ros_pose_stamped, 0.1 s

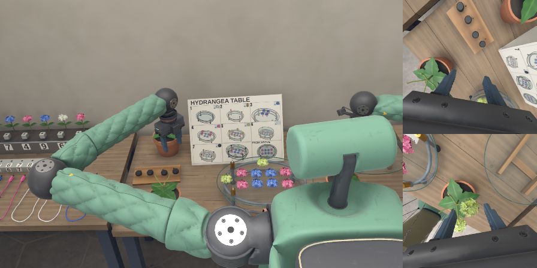R 579 -238 218, -1 0 -100, 70 -72 0, 60. L 658 447 232, 0 0 -100, 68 -73 0, 60. Camera -555 257 1168, 80 5 -59, 1 -100 -7
right_pose: {position: {x: 0.5786, y: -0.2381, z: 0.2177}, orientation: {x: -0.926, y: -0.377, z: 0.002, w: 0.001}}
right_gripper: {position: 0.0598}
left_pose: {position: {x: 0.6577, y: 0.4472, z: 0.2323}, orientation: {x: -0.931, y: -0.364, z: 0.000, w: 0.001}}
left_gripper: {position: 0.0596}

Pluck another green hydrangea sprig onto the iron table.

right_pose: {position: {x: 0.5788, y: -0.2382, z: 0.2031}, orientation: {x: -0.926, y: -0.377, z: -0.001, w: -0.001}}
left_pose: {position: {x: 0.6580, y: 0.4472, z: 0.2320}, orientation: {x: -0.931, y: -0.364, z: 0.000, w: 0.000}}
